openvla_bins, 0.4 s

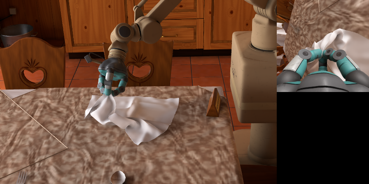R -101 2 1570, -20 94 -29, 9 31 95, 0, tips 0 -12 115, 8 5 112, -9 5 112. Camera 1603, -5 -88 -47

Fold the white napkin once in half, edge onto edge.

132 133 181 121 123 108 0 128 128 128 128 128 128 128 128 128
